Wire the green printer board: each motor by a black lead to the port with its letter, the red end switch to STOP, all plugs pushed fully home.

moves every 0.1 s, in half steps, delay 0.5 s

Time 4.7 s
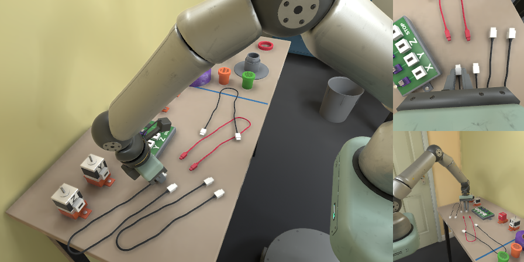C544 R475638352526594522567500425014e526521334

R478486492502430500500
R476490488500430502500
R474494488500430500500e514482510
R472494491500428500500
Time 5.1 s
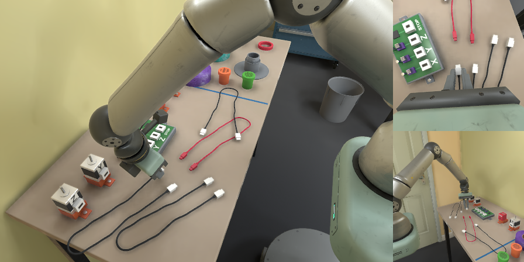C544 R473632352520594527580500440014e529518334

R472496489500428500500
R474496488500430500500
R472496491498430500500
R472498493498430500500
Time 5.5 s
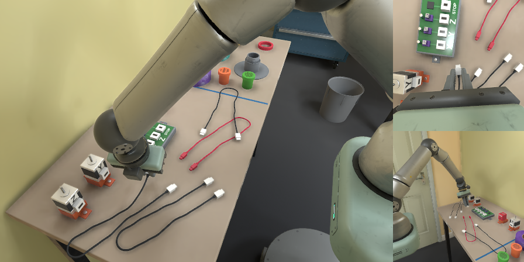C544 R468629349503594534600500490014e533513332

R472500493500430502500
R472502493500430500500
R473506497500438500500
R474510502500452500500e493514552
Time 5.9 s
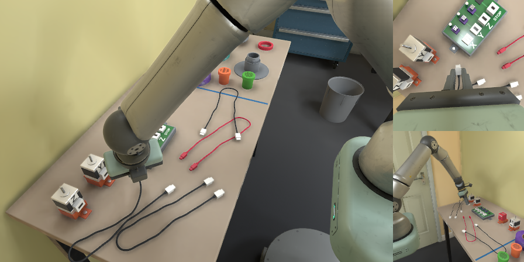C544 R462628347485594531590500544014e535510335

R478510502500472500500
R480508503500488500500
R488508500
R494506503
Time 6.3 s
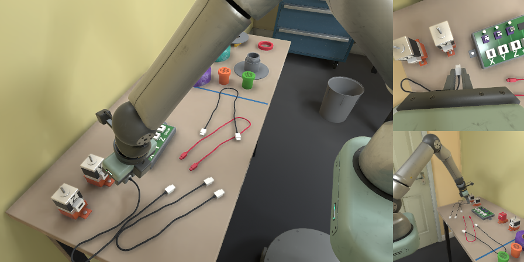C544 R456628345471594519554500584014e536509344

hold
hold
R490500504
R481500507500498502500
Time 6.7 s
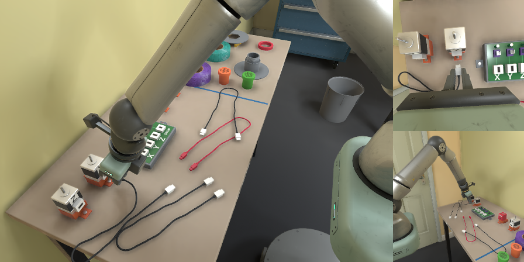C544 R451630346468594513537500593014e534512351

R477500510
R477500508
R476498504
R480498501
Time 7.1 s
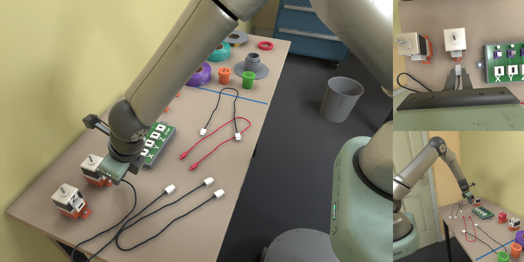C544 R450631346468594513537500593014e533513352

R484498511
R489498520
R491498516
R484498511
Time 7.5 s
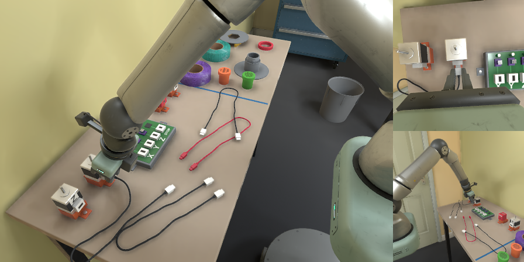C544 R446631348468594513537500593014e531516353

hold
hold
R493500505
R502500500
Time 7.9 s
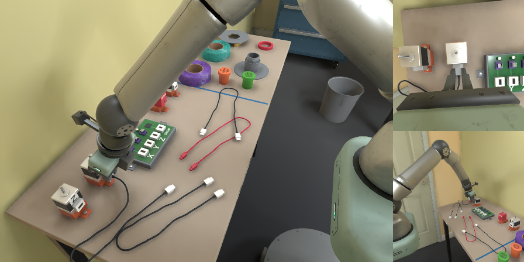C544 R444631349468594512536501593014e531517355

R504500499
hold
hold
R504500499500502498515
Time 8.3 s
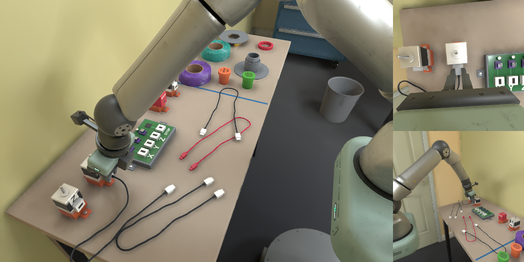C544 R444631349469594512537500593014e530518355

hold
R502500500500500500500
hold
R502498500
R502492500
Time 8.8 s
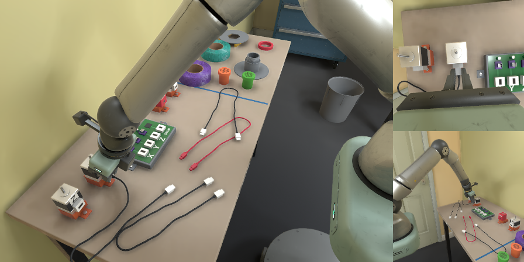C544 R444631349467594513537500593014e531517353

R504484497
R510474496
R517468495
R524470496500504500500
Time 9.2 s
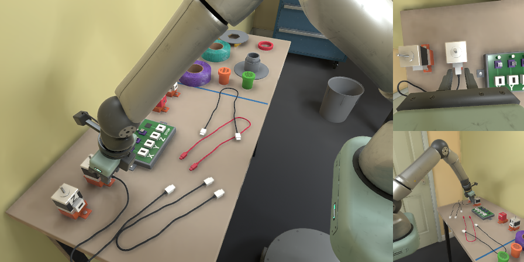C544 R445631348468594513537500593029e531516353

R532478495504518501500
R539488493511538502500
R543496493514554502500e507486424
R542500495516566501500
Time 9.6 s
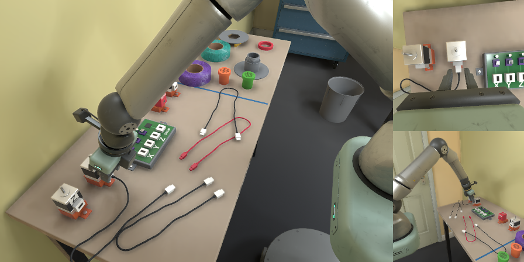C544 R446627348468594513537500593029e533514353

R544500497519572503500
R543500493521574503500
R544502495519574503500
R542502495519574503500
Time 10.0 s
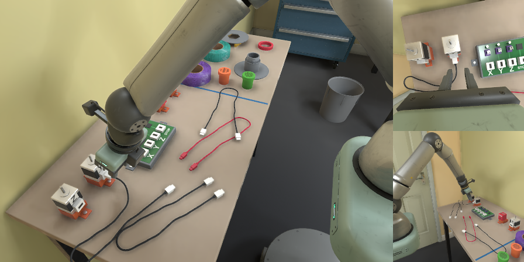C544 R453623347469593521551497586029e537507345

R544500495519574503500
R544502495519572503500
R542506495519572503500e474540480
R542510495519574503500e470544489
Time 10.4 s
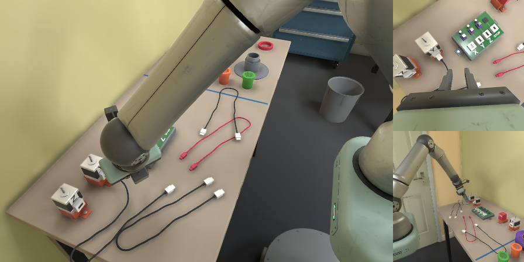C544 R463622346486588546587489548029e536509329

R536514496519572503500e468548493
R524520496519566503500
R514520498514554502500
R508514499508536501500
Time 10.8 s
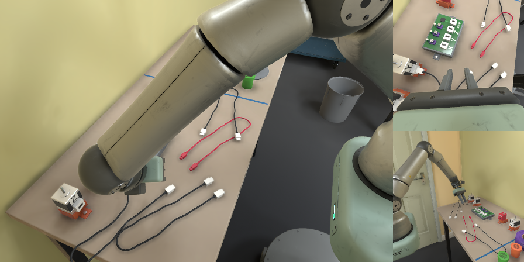C544 R473623344514580558599489491029e532516319

R504508501504520501500
hold
hold
hold
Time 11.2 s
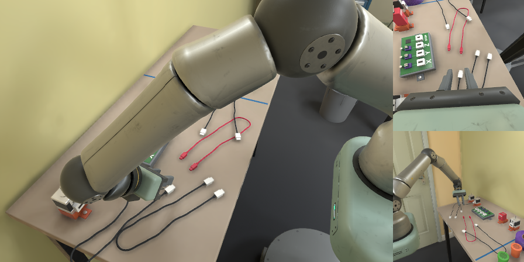C544 R480626343543573553580497440029e525527318

R500512500500500500497
R500524500
R500536500
R498540500498500500500
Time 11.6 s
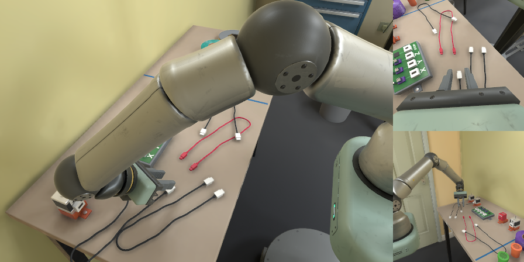C544 R481628343552571548567500426029e523532318

R498534500
R500520500
R500510500
R500504500
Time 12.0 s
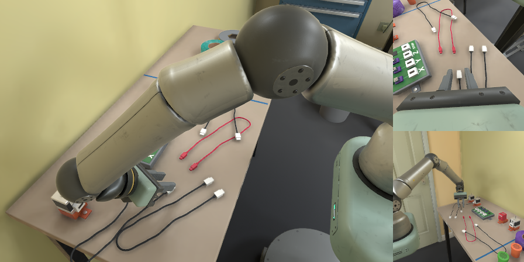C544 R481631343552571548567500426029e522533318

R500500500
R500498500500500500474
hold
hold
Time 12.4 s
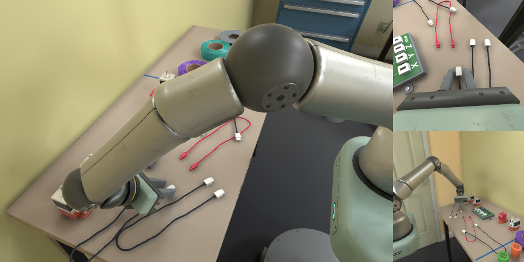C544 R481637343552571547567500426026e520538318

hold
hold
hold
R500494500
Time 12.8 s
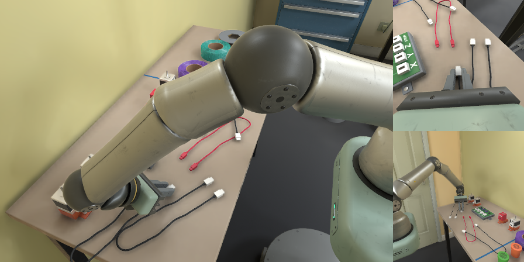C544 R481638343552571547567500426014e520538318

R500486500
R499472504494498503500
R496460511487496508500
R490458522475494519500
R483464533460490527500
R481472544451486535500e549410595
R480478548446486538500
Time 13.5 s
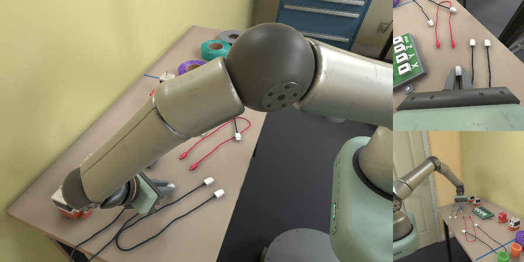C544 R481636343552571547567500426014e520537318

R478480548444486538500
R476480549446486538500
R476482549446486538500
R478482550446486538500
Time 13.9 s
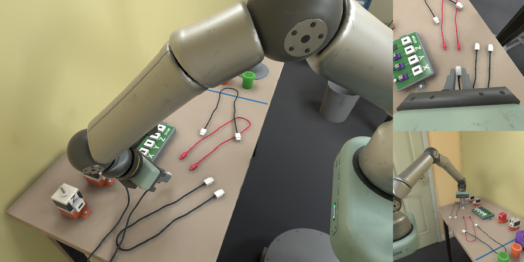C544 R479628348540585534572495430014e527522327

R478482550444486538500
R476484549444486538500
R476488551447488535500
R478496546453488532500e533576622
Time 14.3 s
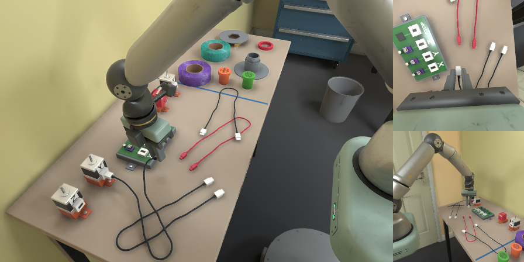C544 R474623359510599498581491442014e538508352

R484512535466492524500e520576594
R491526520480496514500
R495524505491498506500
R498516502
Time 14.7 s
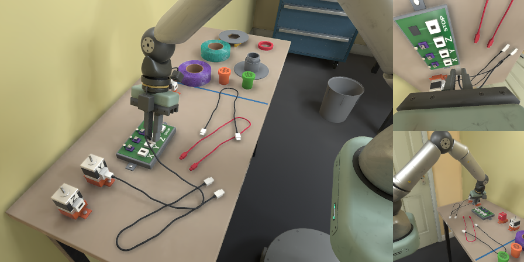C544 R469619370485590458589494455014e548511381

R500508502
hold
hold
hold
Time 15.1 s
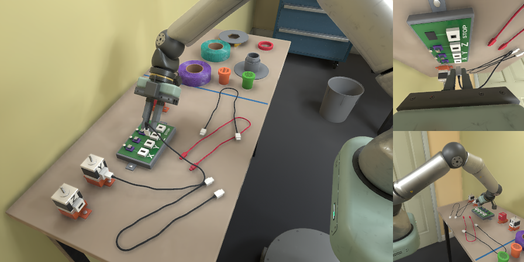C544 R466621378473572436592500462014e553526401

R502510498496498501500
R502520498492498501500
R500526500
R498526502
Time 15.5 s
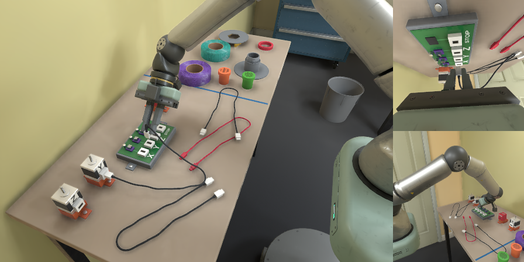C544 R465623378473571435592500462014e552528402

R496524503
R496520501
R504522497
R511524494
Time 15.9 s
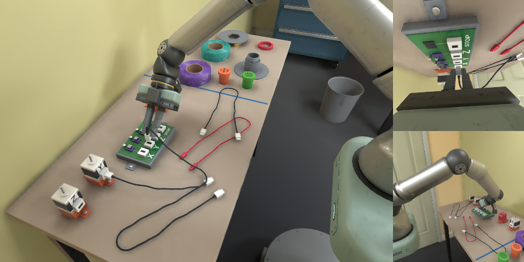C544 R466626378473568432593500463014e552531404

R507524495
R504522497
hold
R502522498504500497500
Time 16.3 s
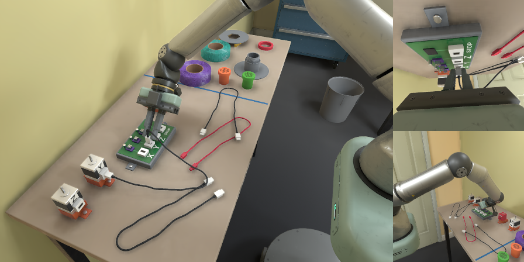C544 R465629378473567431593500463014e551534405

hold
hold
R502510498
R500500498
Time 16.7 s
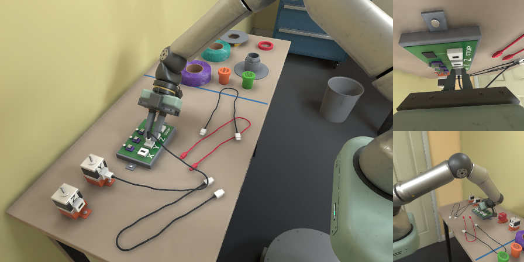C544 R466630378472567431593500462014e551535406

R500496498
hold
hold
R500500500
hold
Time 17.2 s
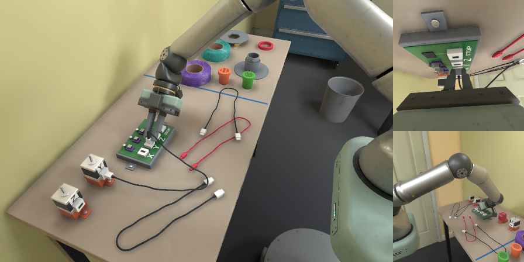C544 R466630378472567431593500462014e552534406

hold
hold
R500500500500500500515
hold
hold
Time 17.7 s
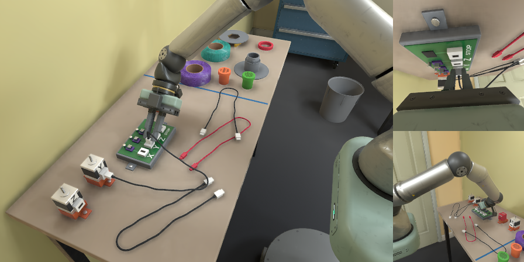C544 R466630378473569433593500462014e551533405

hold
R502496502
R503484508
R507466515
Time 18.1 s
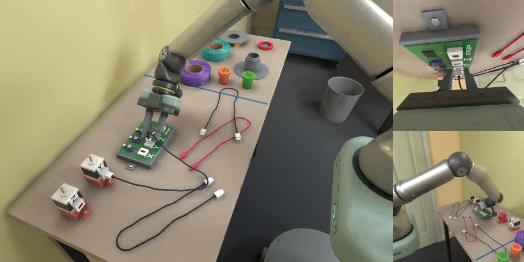C544 R466630378473569433593500462029e551533405

R510440525502500500500
R521426519507504495500
R545432488518512485500
R566450458528520477500
R581476439536524472500
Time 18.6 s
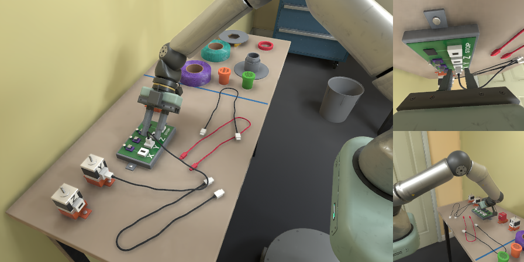C544 R466628379473568432593500462029e552532405

R588502434539526467500
R588522434541528465500
R585534437541528467500
R579540440539526469500e491472398
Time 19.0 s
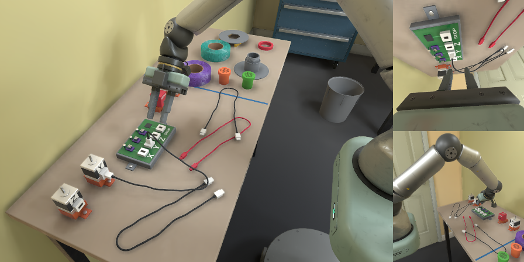C544 R474613380474577441590497456029e558517398

R572544445537524469500e479490412
R559550455535524470500
R545550464534524472500
R525538479525518479500
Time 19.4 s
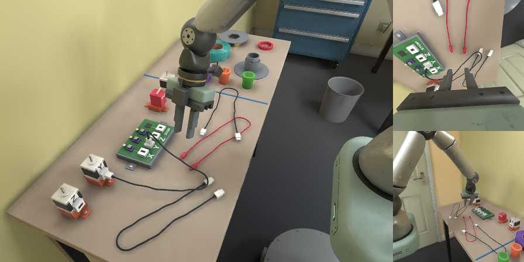C544 R493615365486595472577492437029e563495372

R511524492516510487500
R504512499
R500504500502502498500
hold
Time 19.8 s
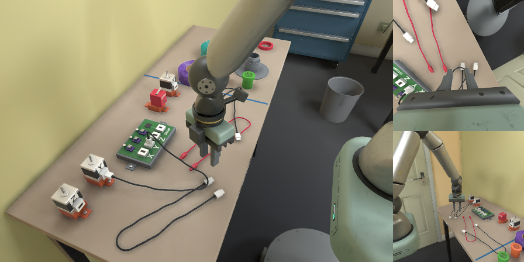C544 R508625354506600500562497422029e558492351

hold
R500508500
R500516500
R500524500
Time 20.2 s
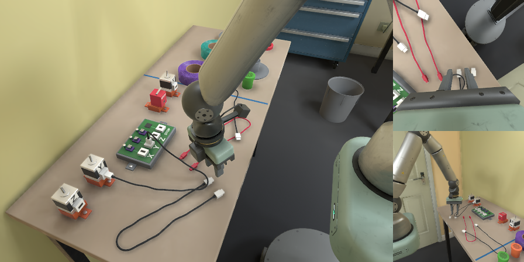C544 R510629352514599510556500417029e551496342

R500530500
R497534496
R493532493
R484520489
